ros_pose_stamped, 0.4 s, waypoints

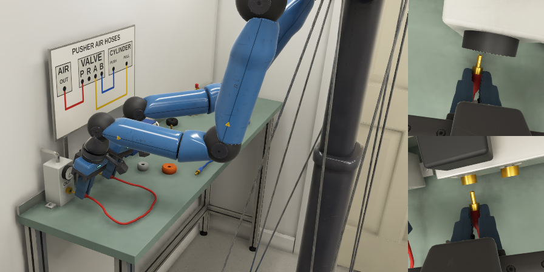R 517 181 53, 31 19 -93, -1 -98 -20, 12. L 517 311 53, 30 3 -95, -1 -100 -4, 12. Base. Camera -249 1284 775, 35 -84 -40, -91 -41 6
right_pose: {position: {x: 0.5166, y: 0.1807, z: 0.0529}, orientation: {x: -0.983, y: 0.018, z: -0.154, w: 0.097}}
right_gripper: {position: 0.0124}
left_pose: {position: {x: 0.5166, y: 0.3109, z: 0.0528}, orientation: {x: -0.989, y: 0.006, z: -0.149, w: 0.017}}
left_gripper: {position: 0.0124}
base: {forward: 0.0000, left: 0.0000, turn_left: 0.000}

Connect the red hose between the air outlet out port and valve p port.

right_pose: {position: {x: 0.5339, y: 0.1818, z: 0.0522}, orientation: {x: -0.983, y: 0.018, z: -0.155, w: 0.099}}
right_gripper: {position: 0.0000}
left_pose: {position: {x: 0.5339, y: 0.3088, z: 0.0521}, orientation: {x: -0.989, y: 0.006, z: -0.150, w: 0.016}}
left_gripper: {position: 0.0000}
base: {forward: -0.0001, left: -0.0002, turn_left: 0.000}
